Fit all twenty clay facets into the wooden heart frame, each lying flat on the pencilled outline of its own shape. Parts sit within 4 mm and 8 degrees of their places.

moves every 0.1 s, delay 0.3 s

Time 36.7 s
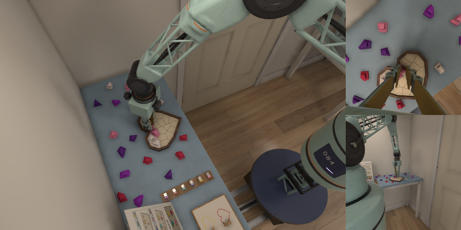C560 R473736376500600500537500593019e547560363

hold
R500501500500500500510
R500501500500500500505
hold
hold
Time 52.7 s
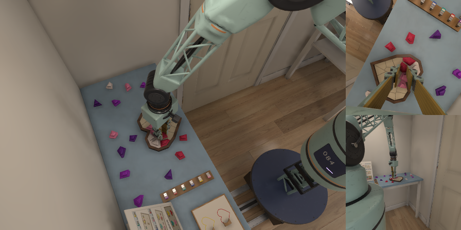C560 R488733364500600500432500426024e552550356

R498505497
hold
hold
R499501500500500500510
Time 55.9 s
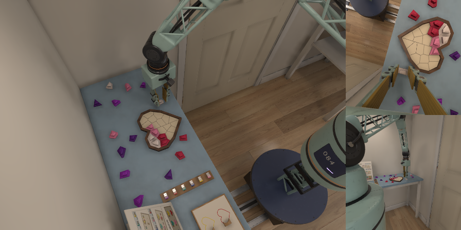C560 R485733410500600500418500443036e554558386

R500505500500500501485
hold
hold
hold
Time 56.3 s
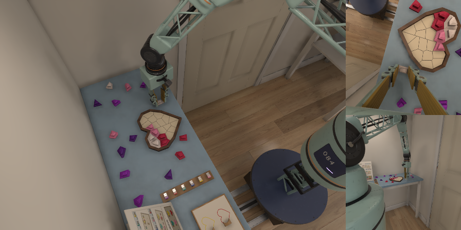C560 R483739412501600500418500443036e552562387

hold
hold
R500498500
R500488500
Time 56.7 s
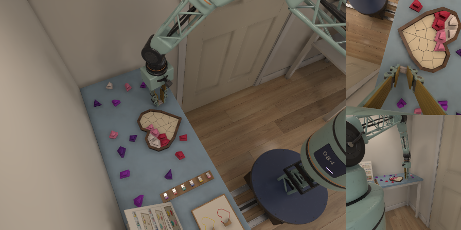C560 R483738412500600500418500443025e552561387

R499478499500501500500
R498477496500509500500
R497483493500518499500
R495491490500527499500
R494497487500534499500
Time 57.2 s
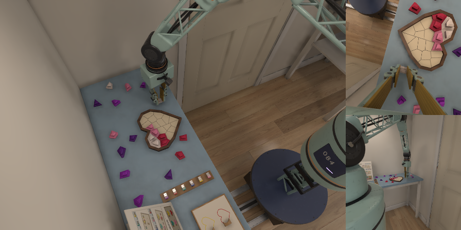C560 R483731411499600500414499448025e555556386

R493501486500537500500
R492500485500537500500
R492500486500537500500
R493501486499537500500
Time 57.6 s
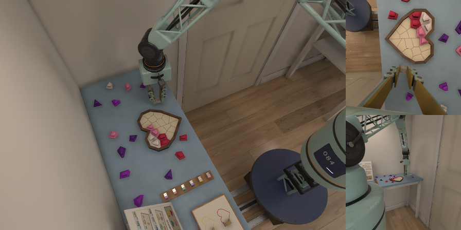C560 R480729406500600500400500495025e554555382

R493500486499537501500
R492499485500538501500
R492499485500538500500
R493500486500537500500
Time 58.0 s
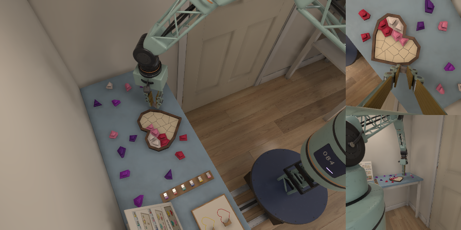C560 R478729400500600500410500544025e553556378

R493499486500537500500
R492499486499538501500
R492500486499538500500
R493501486500538500500
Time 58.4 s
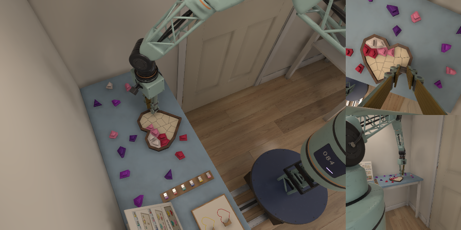C560 R474728394500600500450500586025e551557373

R493501485500537500500
R493500485500537501500
R493500486500537500500
R494501488499533500500
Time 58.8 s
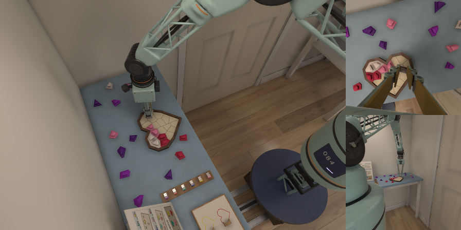C560 R471728386500600500514500599025e549558369

R495503491499524500500
R497505494499514501500
R499509497500506501500
R500510500
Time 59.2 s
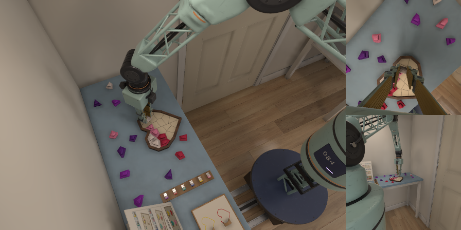C560 R468729382500600500556500583025e548559366

R500507501
R500503500500500500500
hold
hold
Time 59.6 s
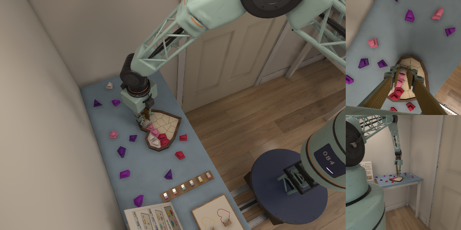C560 R468733381500600500563500578025e547561366

R500500500500501500500
hold
hold
R500504500
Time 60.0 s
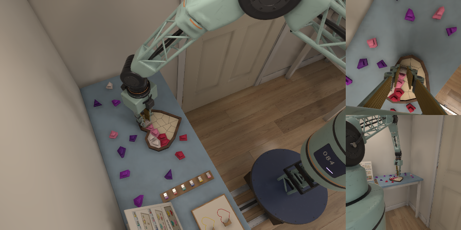C560 R468733380500600500563500577025e547561366

R500508500
R500508499
R500505498
hold
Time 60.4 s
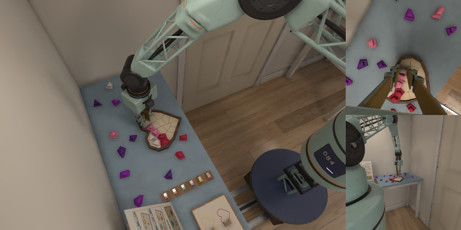C560 R468735380500600500564500577025e546563366

hold
hold
R500501500500500500510
R500501500500500500505
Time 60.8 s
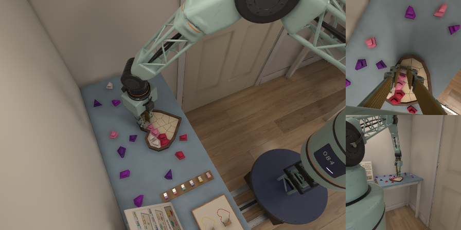C560 R468736380500600500564500577025e545564366

hold
hold
R500494500
R500483500
R497479504
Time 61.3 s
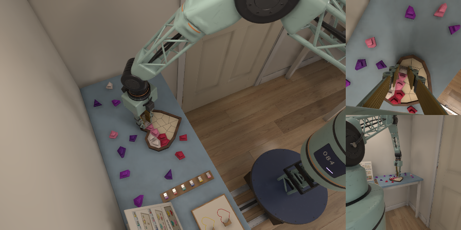C560 R468736380500600500564500577031e545564366

R490486511
R482492521501499500500
R473492531502499501503
R469489537502499502500
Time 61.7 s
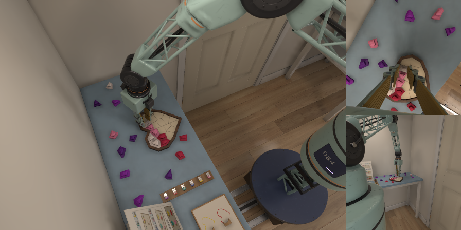C560 R466729382499600500564500577030e547560366

R468492539502499503500
R468494538502499503500
R467495538502499503500
R467498539503499504500
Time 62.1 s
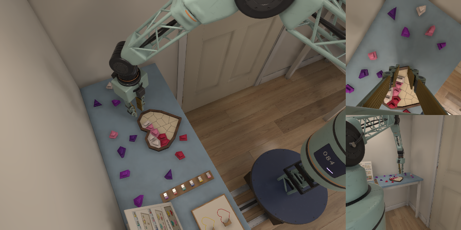C560 R455726395498600502562500578033e545568374

R467501538503498504500
R467503538503498504500
R467506539503499504500
R467508538503499505500
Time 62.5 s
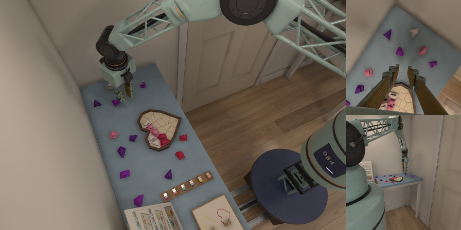C560 R438723413495600504560500580033e541581382

R467509538503499505500
R472510533503499504500
R480508523
R487507513
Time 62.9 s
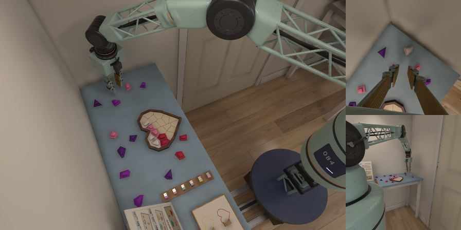C560 R426725428493600506559500581033e537602390

R493510506502500503500
R498511502
R500508500
hold
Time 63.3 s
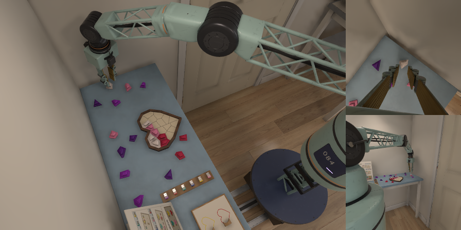C560 R418728436491599507558500581033e535617393

R499501500
hold
hold
hold
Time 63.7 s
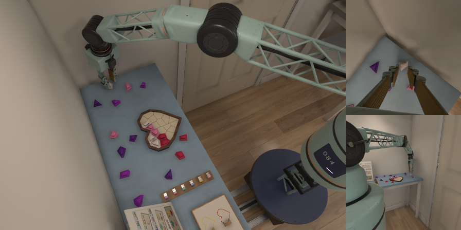C560 R418731436489599508558500581033e535616392

R500506500500501500500
R500513500
R500516499500501500500
R500513499
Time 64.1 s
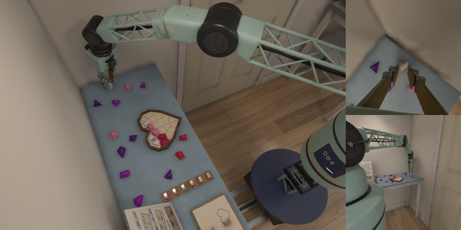C560 R418732437489599508559500581033e535616392

R500508500
R500504501500500500484
R500501500
hold
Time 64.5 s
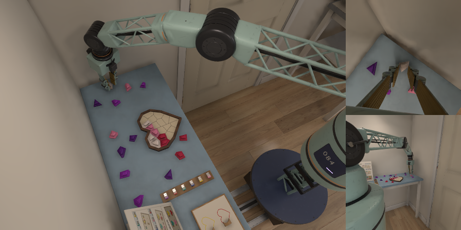C560 R418738436489599509560500580033e534620392

hold
hold
hold
R500498500
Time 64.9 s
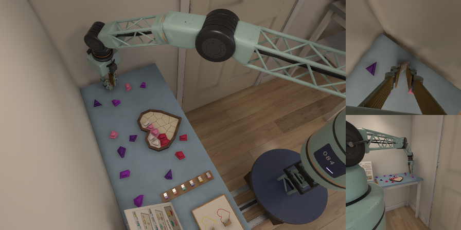C560 R418738436489599508560500580022e534621392

R500489500
R501478499500499500500
R506475495500491500500
R511481489500482500500
R517490484499474500500
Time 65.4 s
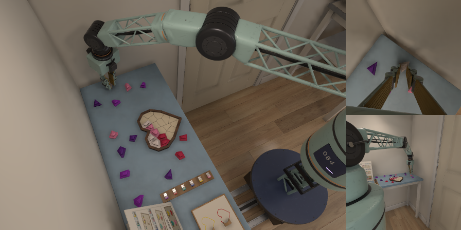C560 R419732436488599508558500582022e535616392

R520495480499468499500
R522498479499466498500
R522497478499465498500
R521496478499465498500
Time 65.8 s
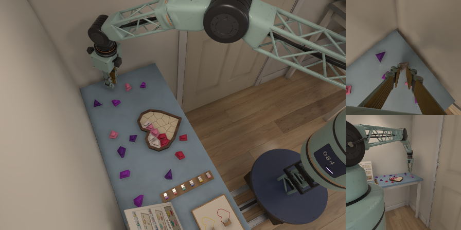C560 R425728430485599505525499597022e539596391

R521496478498465498500
R522496478498464498500
R522496478498463498500
R521498477499463498500
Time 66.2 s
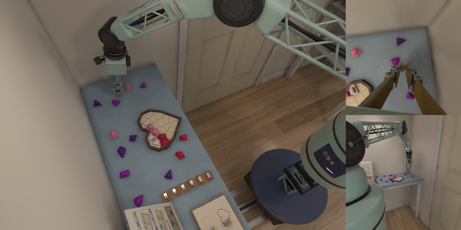C560 R434727420485599498471498596022e543583389

R521500477499463498500
R522501476499462498500
R522501475499461498500
R523502474499460498500
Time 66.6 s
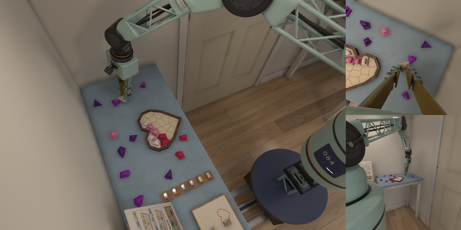C560 R446726409490599490419498559022e545575387

R523504473499459498500
R523504473499458498500
R523504474499459498500
R518504479499467498500
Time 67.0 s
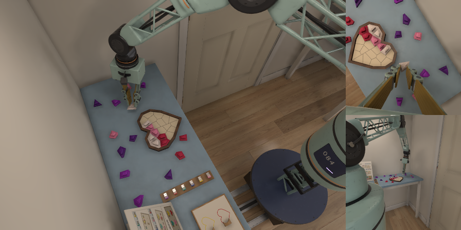C560 R456727398498599487400498500022e546570383

R512505485500478498500
R506508493500489498500
R502511498
R500510500499500500500
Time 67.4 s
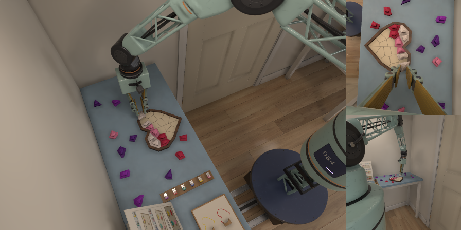C560 R463729390505599488408499460022e546568377

R499505499
R499501500
hold
hold
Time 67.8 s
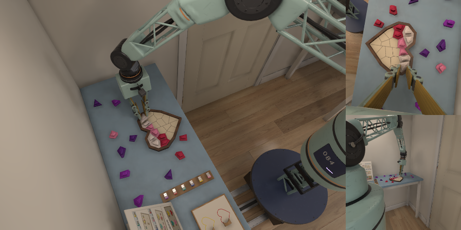C560 R463732389506599487410500457022e544571377

hold
R500503499
R501506499
R500507499
R500505500
R499504499
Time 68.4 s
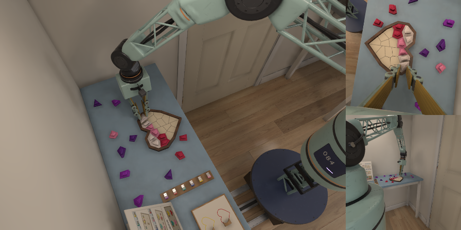C560 R463734389506599487410500457022e544572377

R498503498
hold
R500501499
hold
